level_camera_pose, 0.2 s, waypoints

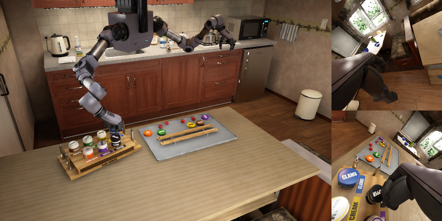R -259 701 1047, 0 100 0, 97 0 25, 0, tips 27 48 85, 21 53 126, 5 44 80, -11 40 71, -27 38 68. L 466 459 1849, 0 100 0, -82 0 58, 66, tips 15 -6 125, 24 -88 125, 5 -87 126, -11 -40 66, -27 -38 59. Base. Camera 1673, 0 48 88, 100 -1 0
R435675512500600500597500525000t500500500i500500500m500500500r500500500l500500500 L617615712500600500418500558066t500500500i500500500m500500500r500500500l500500500 B500500500

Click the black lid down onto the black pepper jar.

R435677512499600499597501525000t495497497i500496499m500500495r500500495l500499491 L617615712500600500418500558067i500499500m500500499r500500499 B500501500
